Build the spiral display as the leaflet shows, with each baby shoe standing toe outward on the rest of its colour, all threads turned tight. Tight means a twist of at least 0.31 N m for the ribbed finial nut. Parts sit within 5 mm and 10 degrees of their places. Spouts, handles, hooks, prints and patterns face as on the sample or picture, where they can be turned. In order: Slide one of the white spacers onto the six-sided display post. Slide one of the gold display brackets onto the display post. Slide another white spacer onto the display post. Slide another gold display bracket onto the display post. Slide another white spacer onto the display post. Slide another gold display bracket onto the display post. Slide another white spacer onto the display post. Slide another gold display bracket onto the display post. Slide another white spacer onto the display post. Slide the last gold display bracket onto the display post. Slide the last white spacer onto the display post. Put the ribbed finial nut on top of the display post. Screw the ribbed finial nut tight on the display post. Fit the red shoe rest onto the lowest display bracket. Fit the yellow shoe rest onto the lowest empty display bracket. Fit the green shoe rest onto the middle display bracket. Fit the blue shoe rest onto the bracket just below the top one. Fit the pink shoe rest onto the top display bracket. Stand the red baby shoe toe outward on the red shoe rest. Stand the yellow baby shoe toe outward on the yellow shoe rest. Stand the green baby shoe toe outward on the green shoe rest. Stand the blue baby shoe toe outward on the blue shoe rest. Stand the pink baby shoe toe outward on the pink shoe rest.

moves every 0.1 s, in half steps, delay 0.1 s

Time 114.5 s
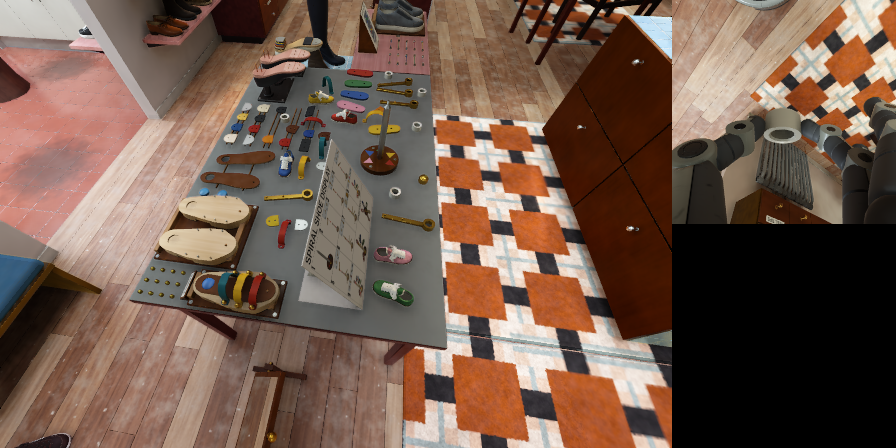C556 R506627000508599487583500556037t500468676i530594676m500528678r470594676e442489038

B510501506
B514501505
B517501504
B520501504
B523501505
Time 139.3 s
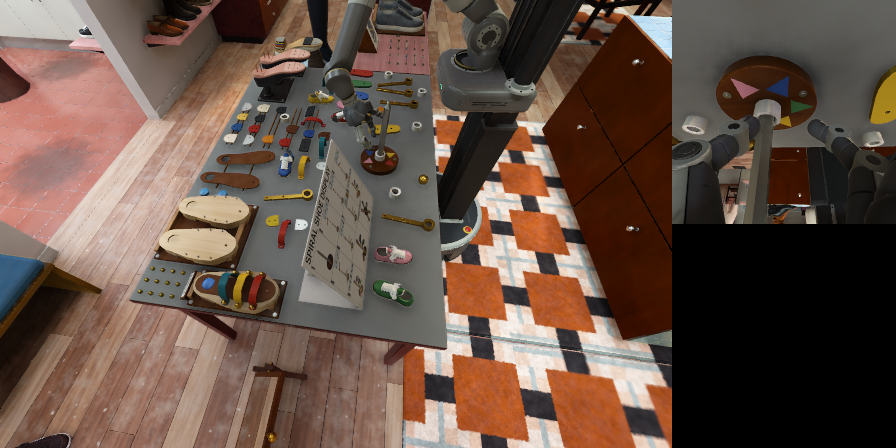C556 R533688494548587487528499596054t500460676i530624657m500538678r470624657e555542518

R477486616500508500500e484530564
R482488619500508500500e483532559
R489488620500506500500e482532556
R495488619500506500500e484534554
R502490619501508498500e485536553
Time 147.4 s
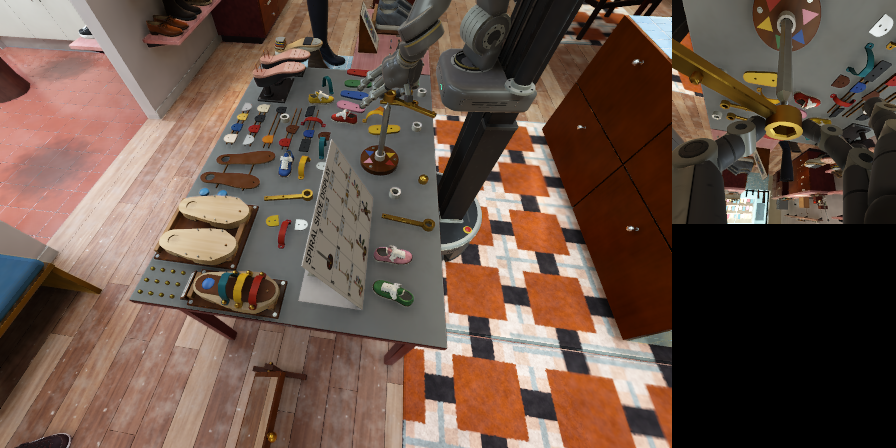C556 R546634474494586550401500487035t500469675i530595677m500528677r470594677e603512503

R503508502497506498500
R501518506496508495500
R500528503498506496500
R503532500
R506536499
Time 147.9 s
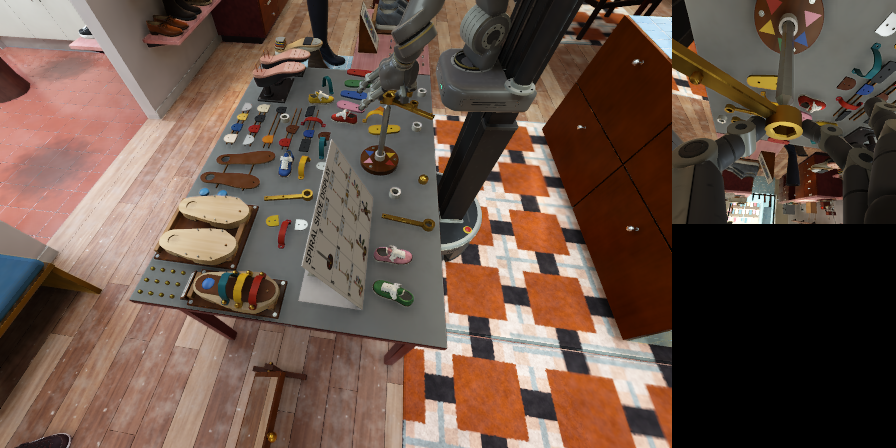C556 R546639475498587549400502492035t500469675i530595677m500528677r470594677e598514502

R506542499
R504562498
R504582498
R504592498
R504590498
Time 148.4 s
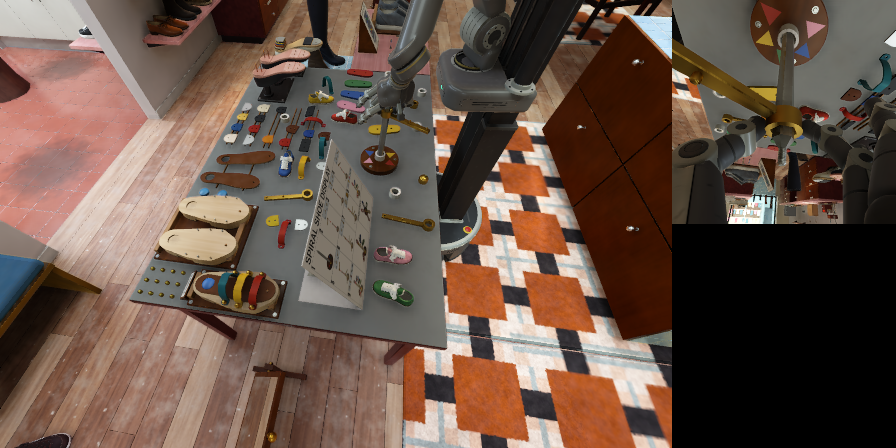C556 R546658475498587549400502492035t500469675i530595677m500528677r470594677e584521497

R504590498
R504590498e413566480
R503588500e418570481
R504588498e425572479
R504590498e428576476
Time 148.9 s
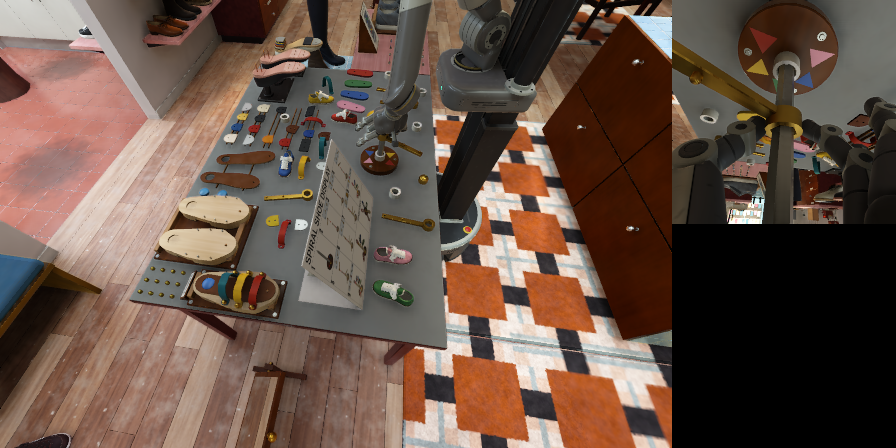C556 R546680475498587549400503492035t500469675i530595677m500528677r470594677e566536488

R504584498e436574479
R503556500e454554492
R504526501e472532505
Re479518512
hold
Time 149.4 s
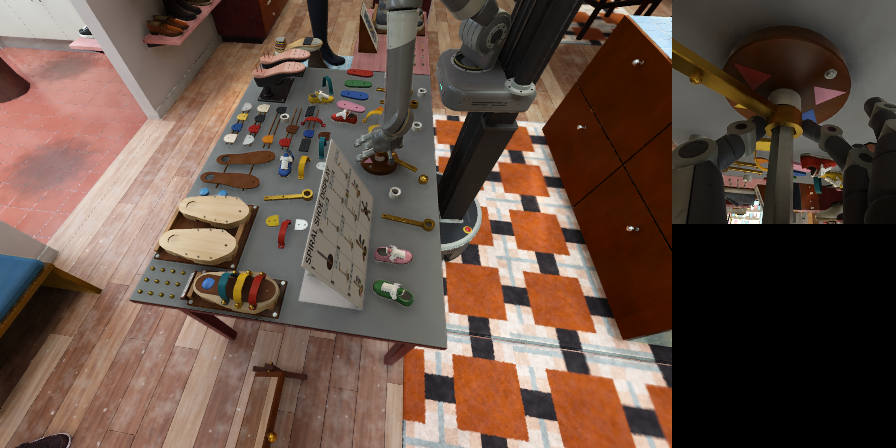C556 R546695475498587549400502492035t500469675i530595677m500528677r470594677e559545483

R504502498
R504502498
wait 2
Rt500516495m500476492
Rt500501500m500499500
Rt500498500m500501500
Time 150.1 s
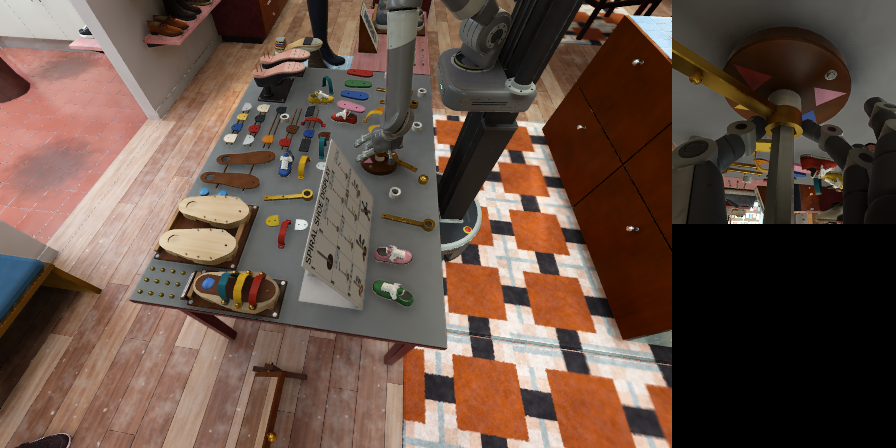C556 R546695475498587549400502492036t500469675i530595677m500528678r470594677e559545483

Rt500497500m500502500
Rt500497500m500502500
Rt500494500i500509496m500506500r500509496
Rt500494500i500517491m500506500r500519490
Rt500496500i500518489r500519489
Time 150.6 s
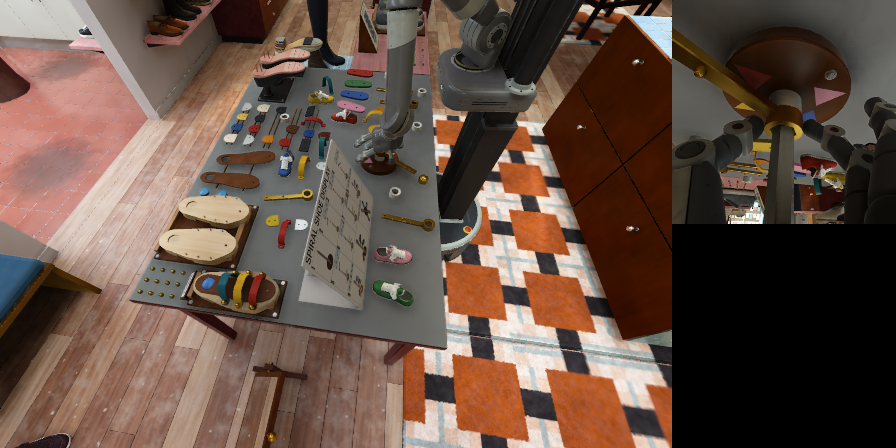C556 R546695475498587549400502492049t500463676i530603673m500535678r470603673e559545483

Ri500514491r500515490
Ri500512491r500512491
R504490491i500511491r500510492
R506466477i500506495r500507494
R506436470i500505496
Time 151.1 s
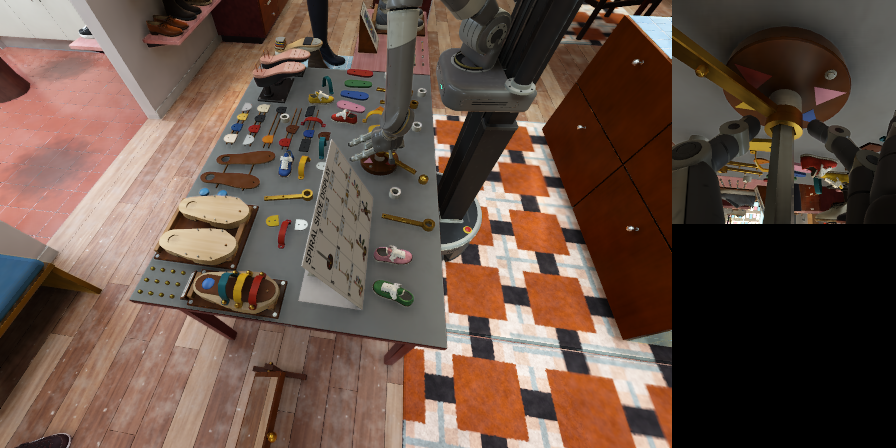C556 R546692472498587548400502492052t500461676i530620661m500537678r470622659e561543483

R505410472i500505496r500503497
R504394481t500498500m500502500
R506388492e541450546
R506384499m500501500r500504496e544454548
R504384501e548460543
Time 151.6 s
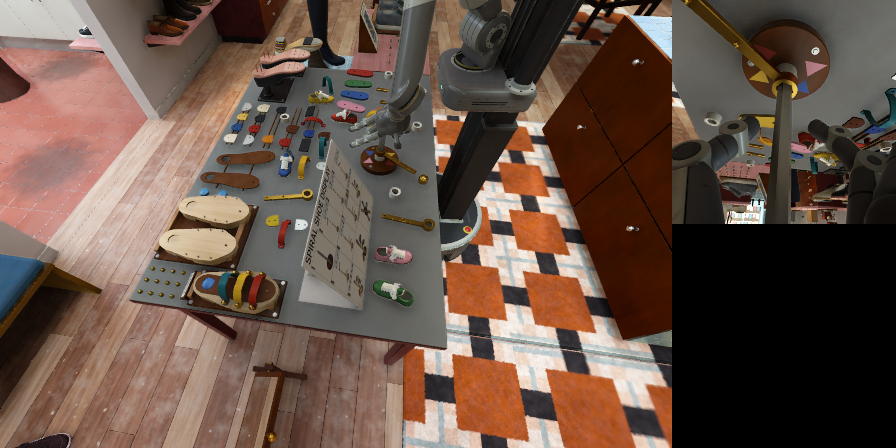C556 R546666468497588548400502491055t500460676i530624657m500538678r470622660e579525493

R499384502e546466535
R492386504503498500500e542472530
R472404515502492501500e523484526
R443434533503484500500
R416464546503478500500
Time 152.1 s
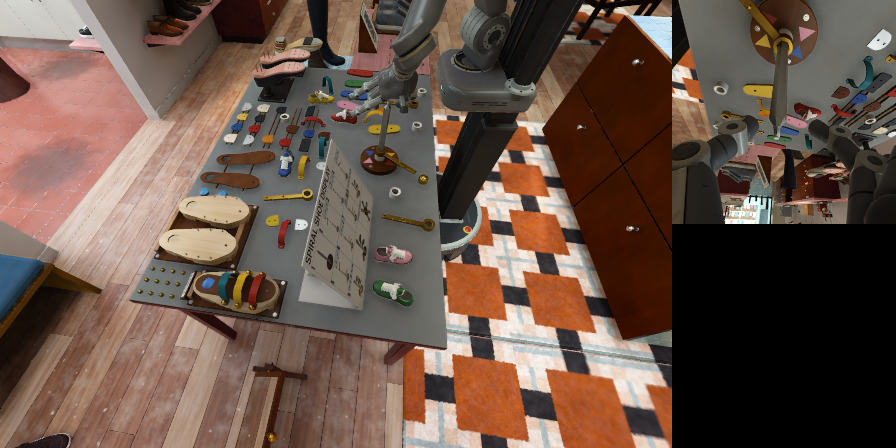C556 R541637471494588548401501487056t500459676i530625657m500538678r470622659e598514502

R406492554500474500500
R406512556502474501500
R408524557502474501500
R409534556500472503500
R411538560500472503500
